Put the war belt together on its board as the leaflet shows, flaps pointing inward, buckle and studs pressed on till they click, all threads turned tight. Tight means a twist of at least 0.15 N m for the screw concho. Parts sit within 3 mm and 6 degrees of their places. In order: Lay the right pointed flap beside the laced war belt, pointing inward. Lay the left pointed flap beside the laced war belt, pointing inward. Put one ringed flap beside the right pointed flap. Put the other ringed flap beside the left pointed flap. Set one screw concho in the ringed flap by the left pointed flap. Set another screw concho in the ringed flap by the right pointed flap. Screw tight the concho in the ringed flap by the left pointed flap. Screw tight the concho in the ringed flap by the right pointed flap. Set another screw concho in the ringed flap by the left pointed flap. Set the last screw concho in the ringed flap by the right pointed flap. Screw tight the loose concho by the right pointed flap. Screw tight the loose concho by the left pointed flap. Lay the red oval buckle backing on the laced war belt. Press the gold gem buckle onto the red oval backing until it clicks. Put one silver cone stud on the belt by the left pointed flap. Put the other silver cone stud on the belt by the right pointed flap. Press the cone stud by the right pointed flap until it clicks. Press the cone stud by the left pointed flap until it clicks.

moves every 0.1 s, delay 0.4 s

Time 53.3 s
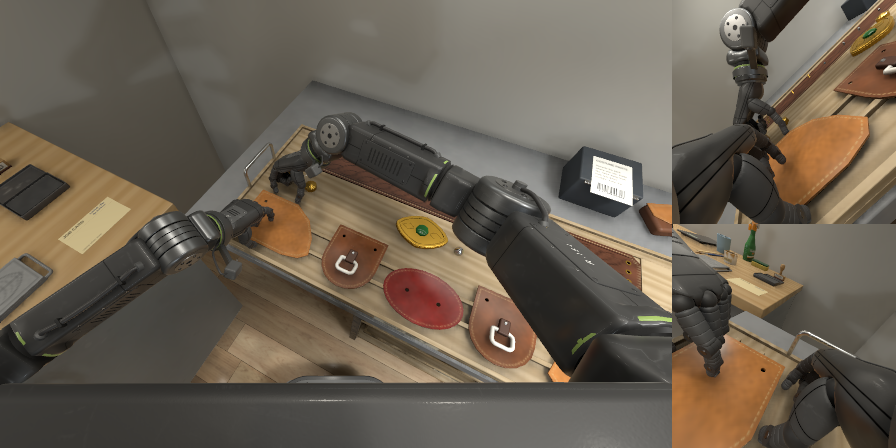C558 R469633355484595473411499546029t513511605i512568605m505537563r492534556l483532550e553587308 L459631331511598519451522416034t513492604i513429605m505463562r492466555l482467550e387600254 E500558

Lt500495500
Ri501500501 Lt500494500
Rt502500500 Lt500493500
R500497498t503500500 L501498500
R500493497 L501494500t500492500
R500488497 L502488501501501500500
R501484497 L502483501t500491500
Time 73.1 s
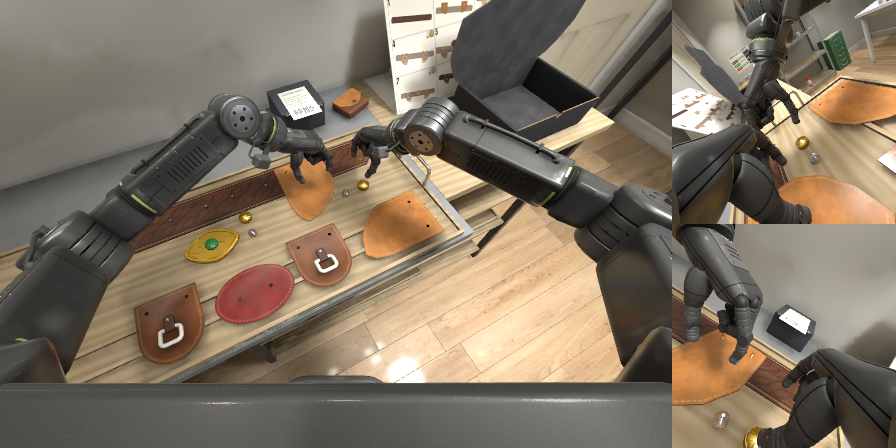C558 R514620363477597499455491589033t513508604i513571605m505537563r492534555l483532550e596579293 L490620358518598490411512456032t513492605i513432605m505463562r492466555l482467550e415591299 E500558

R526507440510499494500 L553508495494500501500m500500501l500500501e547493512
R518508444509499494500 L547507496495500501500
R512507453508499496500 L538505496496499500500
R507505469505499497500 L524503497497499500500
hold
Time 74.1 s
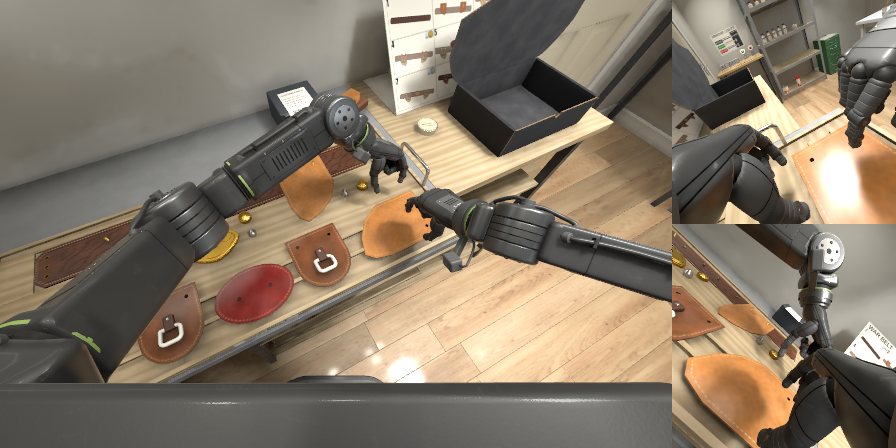C558 R536623329488597520452477584033t513508604i513571605m505537562r492534555l483532550e618574264 L525624355515595473411501454030t513490605i513432605m505463562r492466556l482467550e443589307 E500558

R499499499
R498499499 L497499499
hold
R498500499
hold
L499499499
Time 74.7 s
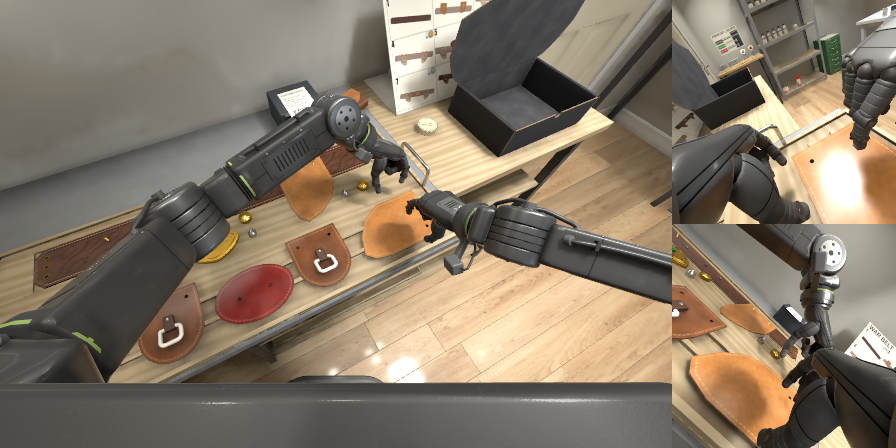C558 R536623329488597520451477584033t513508604i513571605m505537562r492534555l483532550e618574264 L525624355515595473411501454030t513490605i513432605m505463562r492466556l482467550e443589307 E500558

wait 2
R498507500 L498507501
R497515500500501500500 L497514503501501499500
R496519500 L497518503
R497518500 L497516503
R497513501 L498513502500500500500
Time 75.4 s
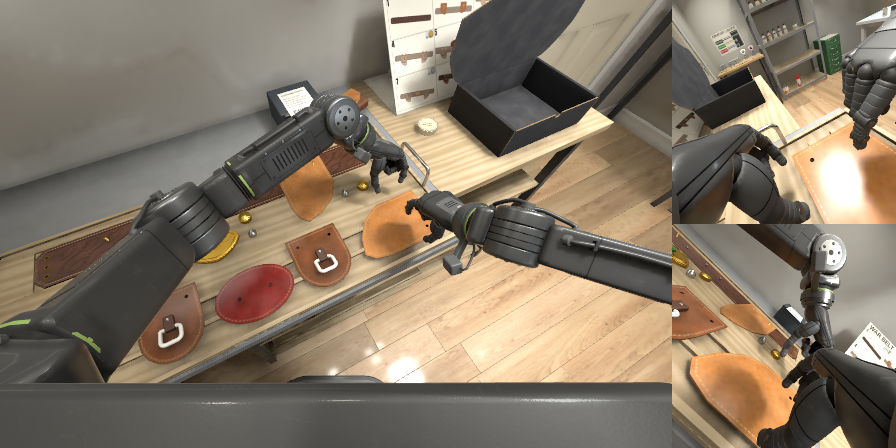C558 R536624329488597520452477584033t513508604i513571605m505537562r492534555l483532550e618575264 L525625356515595473411501454030t513490605i513432605m505463562r492466556l482467550e443589307 E500558

R497509501 L498509500
R497504503 L499507499
R497501504 L499505499
R497500504 L499504499
R497500503
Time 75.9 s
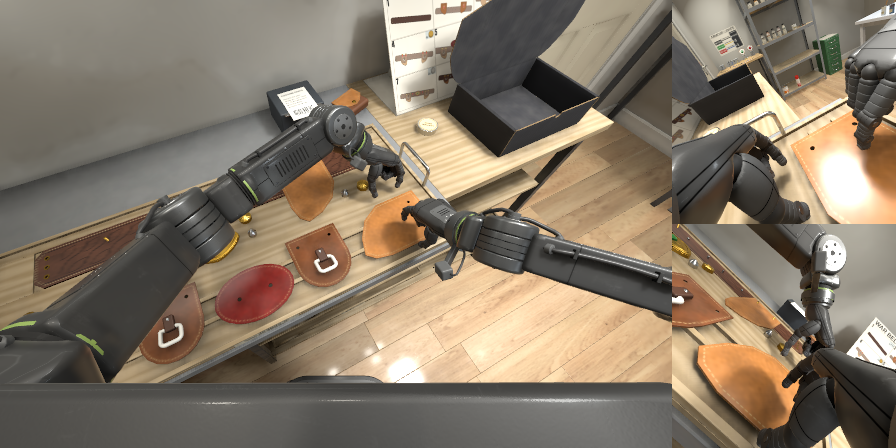C558 R535630329488597520452477585033t513508604i513571605m505537562r492534555l483532550e616579264 L524631357515595473411502455030t513490605i513432605m505463562r492466556l482467550e445591306 E500558

R498500501 L499502498
R499501498
hold
R500502498 L500499498
R499501501e499498505 L501499496
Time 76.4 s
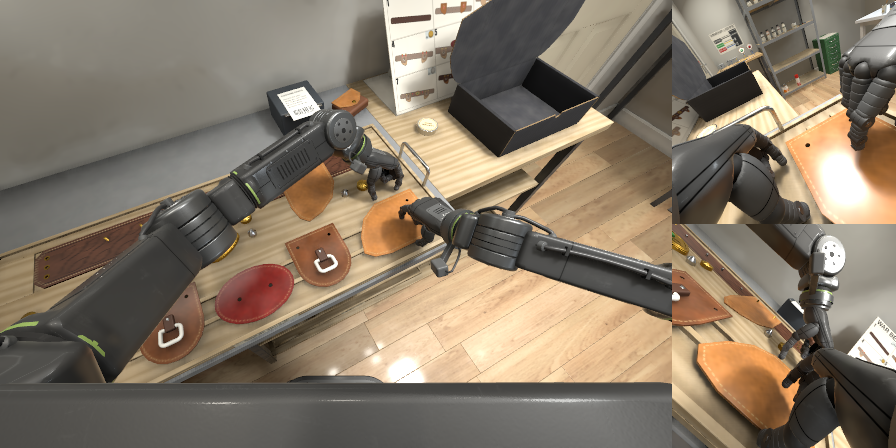C558 R534631331488597520452477585033t513508604i513571605m505537562r492534555l483532550e615580266 L524633357515595473411502455030t513490605i513432605m505463562r492466556l482467550e445591306 E500558

R497501503e498499506 L501499495
R496499504 L501499494
R496499503 L501499494
R497499502
hold
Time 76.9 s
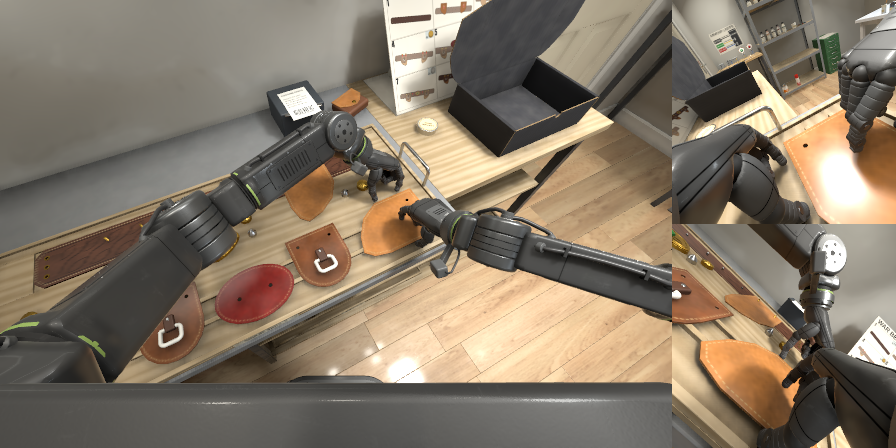C558 R534631331488597520452477585033t513508604i513571605m505537562r492534555l483532550e615579266 L525633356515595473411502455030t513490605i513432605m505463562r492466556l482467550e445592305 E500558

Rt500504500
Rt500505500 Li500500501
Rt500506500 Lt502500500
Rt500507501
R499499500t500508501 Lt503500500
R499499501 L500500497
R499497501t500509500 L500498497i501500500
R499494501t500510500 L500494497
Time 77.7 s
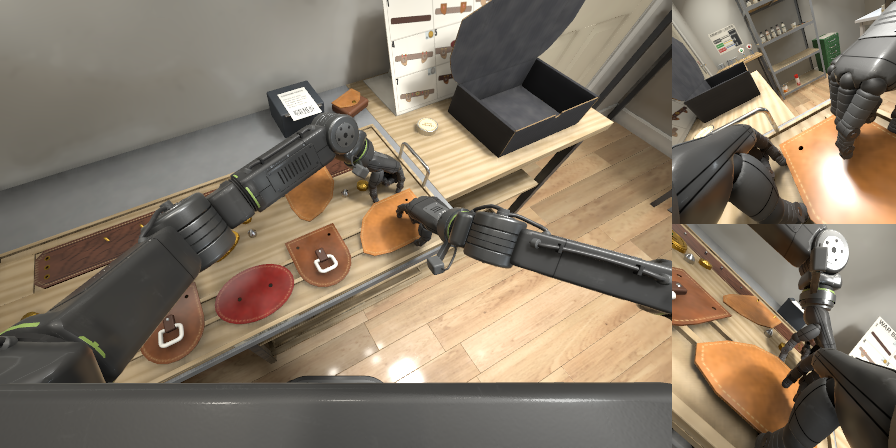C558 R533632332489597520452477585037t513504604i513571605m505537562r492534555l483532550e614580267 L525633355515595473411502455029t511489605i512432606m505463562r492466556l482467550e445592305 E500558

R499490501500500500500 L500490497t504501500
R499488500t500512499 L500488497
R498489500 L500489497t505501500i502501500
R498492500t499513499
Rt499513499 L500496497i502501499
Rt499514499 Lt506501500
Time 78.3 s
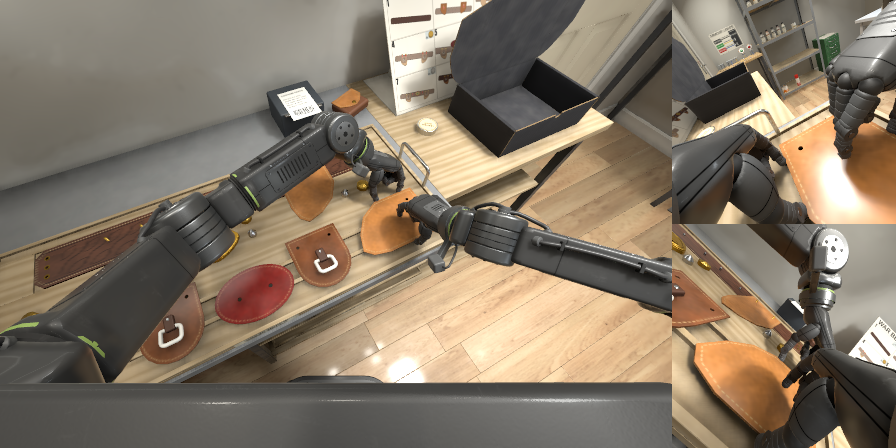C558 R534630332489597519452478585037t513504605i513571605m505537562r492534555l483532550e615579268 L525632355515595473411502455030t511489604i512431606m505463562r492466556l482467550e444592305 E500558

Rt499515499
hold
Rt499516499 L500499497
R498495501 L499495497500500500500i502501501
R498491502501498500500t499517499 L498491497500498500500t507500500
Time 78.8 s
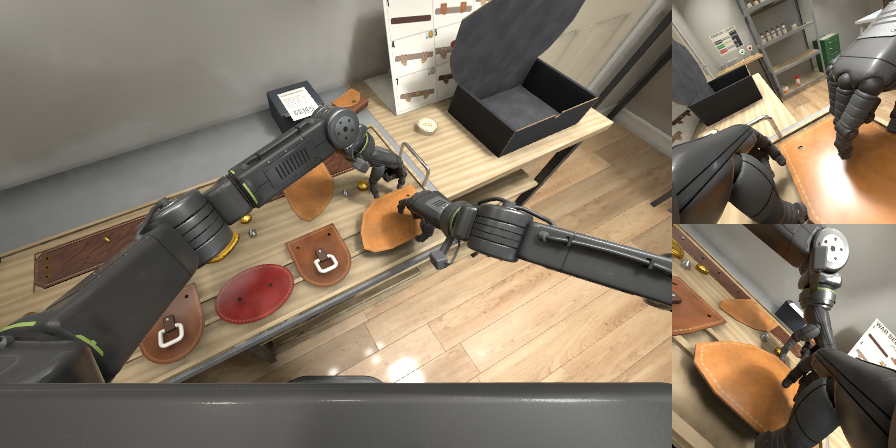C558 R533628332489598519452478585036t513505604i513571605m505537562r492534555l483532550e615578268 L525629355515595473411502455030t511490604i512432605m505463562r492466556l482467550e444591306 E500558

R496488504501494500500 L493489498500494500500
R494488506500489500500t500518499 L488490499500490500500
R492491508500486500500t500518499 L484492499499487499500t507500501
R491494510500484500500t500519499 L481495499499485499500
R490496511500483501500 L480497498499484500500
R490496511500483501500t500519499 L480498498499483500500
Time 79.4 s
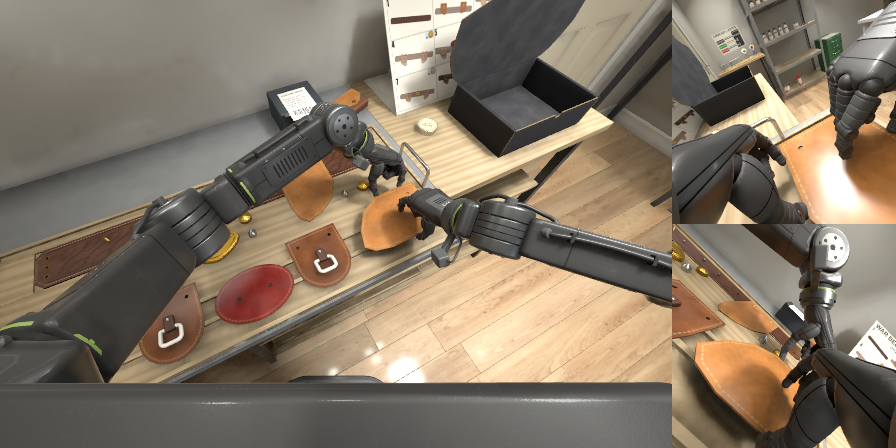C558 R533625333488598519449478583036t512505604i513571605m505537562r492534555l483532550e615576269 L524627355516595474413502451030t512489604i513432605m505463562r492466556l482467550e441591306 E500558

R489496511501483501500 L480498497499483500500
R489496511501483501500 L480498497500483500500e478505493
R488497511501483501500t500519498 L481499497500483500500e479505492
R488497511500483501500t500519498 L481499496499483499500t508500500i501501500
R487497511500483501500 L482499496499483499500
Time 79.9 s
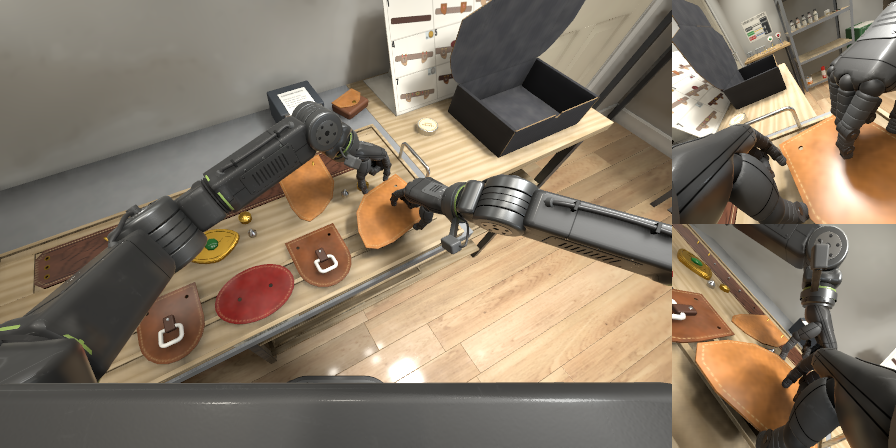C558 R530624336484598514432479570034t513507605i513571605m505537562r492534555l483532550e614573273 L516625357521595478425501433030t512489605i513432605m505463562r492466556l482467550e431594303 E500558

R487497511501483500500 L482499496499484499500
R488497510501485501500t500519497 L484499496500485500500
R489497508501487501500 L488498496500488500500t508500500
L493499496500492500500
L498499496
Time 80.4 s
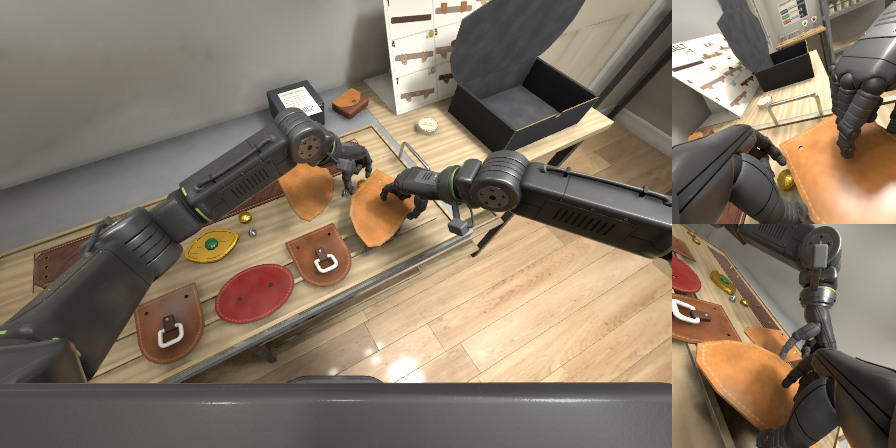C558 R527623340481598510417479552034t512507605i513571605m505537562r492534555l483532550e611570280 L508625357526595483444501417030t512490605i513432605m505463562r492466556l482467550e423595299 E500558

Lt509500500
hold
R497498500500499500500t500518498 Li502501501
L502499497499500499500
hold
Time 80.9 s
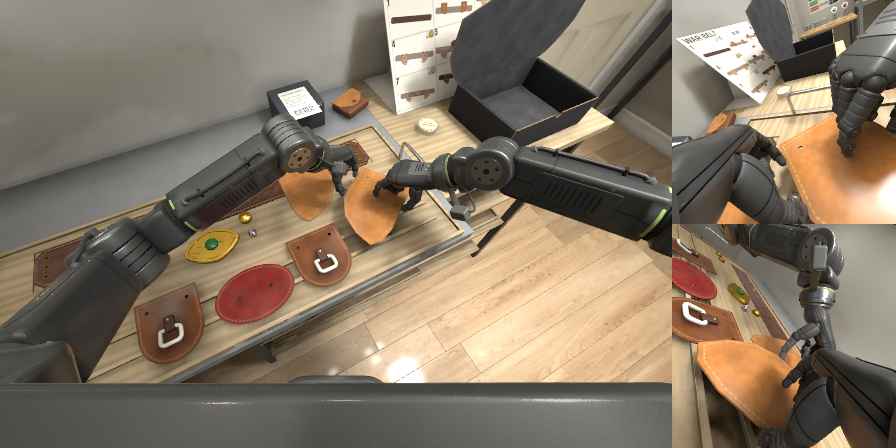C558 R524623343480598508411478540033t513509604i513571605m505537562r492534555l483532550e609571283 L503624356528595487455501411030t512490605i512432605m505463562r492466556l482467550e420597297 E500558

R496499500
hold
Rt500518498 B500500502
B500500509
Lt509500500i502500500 B500500520
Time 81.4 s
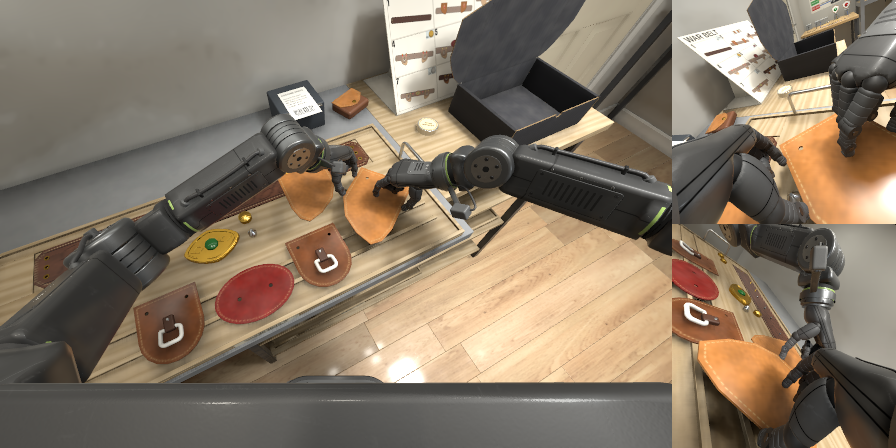C558 R524622343480598507411479540033t512508604i513571605m505537562r492534555l483532550e609571284 L503624356528595487455501410030t512490604i513432606m505463562r492466556l482467550e420597297 E500558

B500500530
L502500497i501500499 B500500539
B500500548
B500500556
B500500563
R497498500501500501500 B500500570
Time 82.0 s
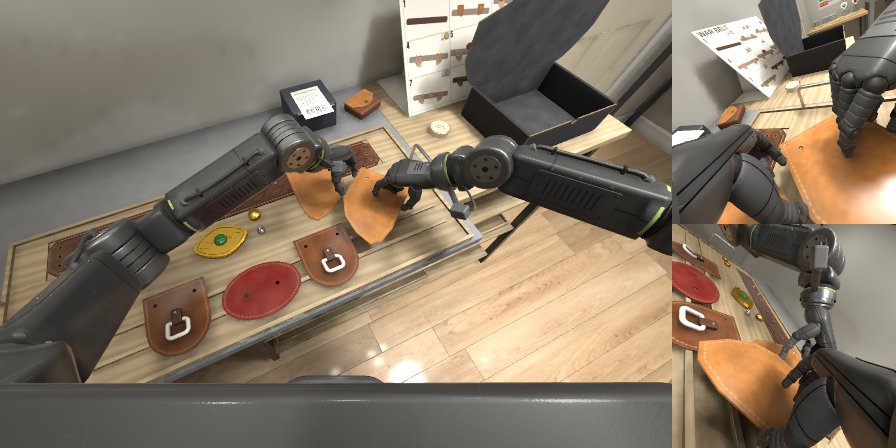C558 R524623343480598507411479540033t512508604i513571605m505537562r492534555l483532550e608571286 L503624356528595487455501410030t512490604i513432606m505463562r492466556l482467550e419597296 E500558

B500500574
B500501577
Rt501518498 Lt509499500i502501501 B500501579
R496499499 B500500580
B500500580
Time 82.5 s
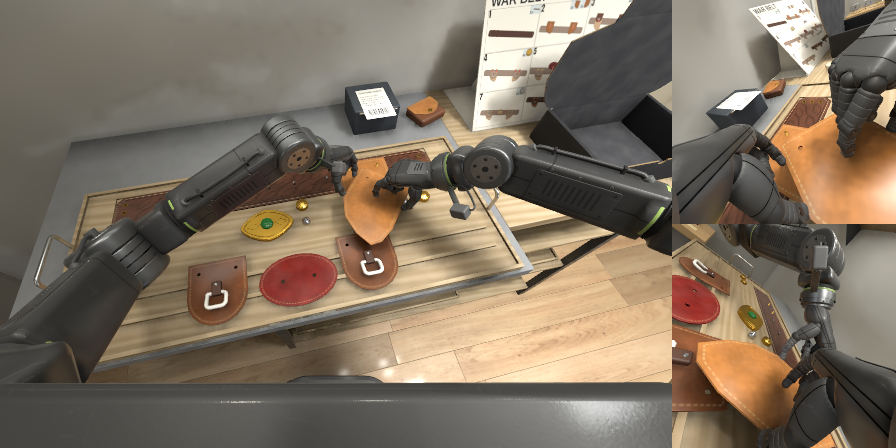C558 R524622343480598507411479540033t512508604i513571605m505537562r492534555l483532550e607571287 L503624356528595487455501411030t512490604i512432605m505463562r492466556l482467550e418597295 E500558

B500500577
B500500573
B500500569
B500500563
Lt510500500 B500500556
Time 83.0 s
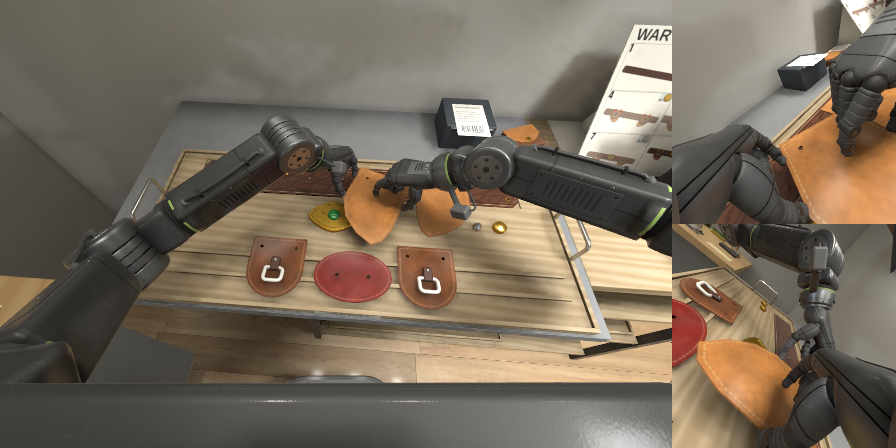C558 R524622343480598507411479540033t513508604i513571605m505537562r492534555l483532550e607571287 L503624356528595487455501410030t512489604i513432606m505463562r492466556l482467550e418597295 E500558

B500500548
B500500538
Rt500519498 B500500529
B500500519
B500500509
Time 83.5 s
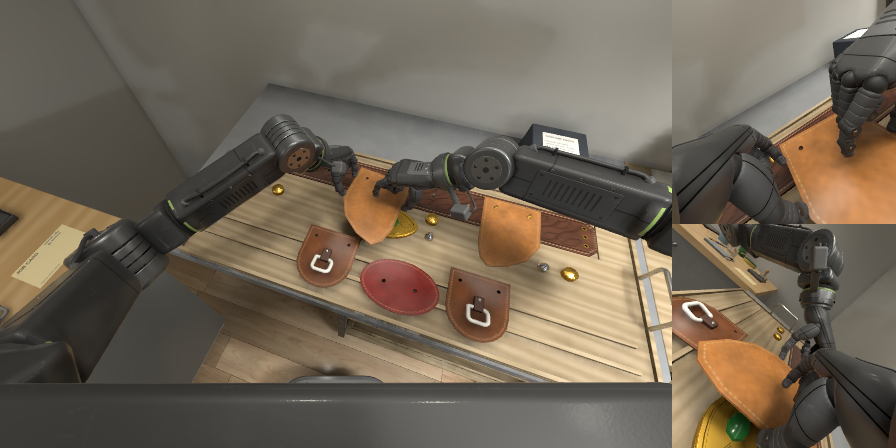C558 R524623343480598507411479540033t513508604i513571605m505537562r492534555l483532550e608571285 L503624356528595487455501410030t513490604i513432606m505463562r492466556l482467550e419597296 E500558

Li501500500
Lt509499500
L503499497
hold
hold
